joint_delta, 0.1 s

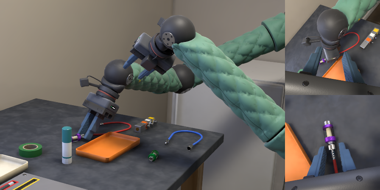R joints 61 11 -57 76 -142 75 28, 992 98 866, 51 22 -83, 40 -92 1, 27. L joints 50 34 -27 102 -100 79 -67, 861 158 1073, 33 -73 -60, -82 10 -57, 42. Torso joints 629. Camera 1172 1429 1352, -25 -93 -26, -97 25 4

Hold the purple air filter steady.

R500499500500500500501473
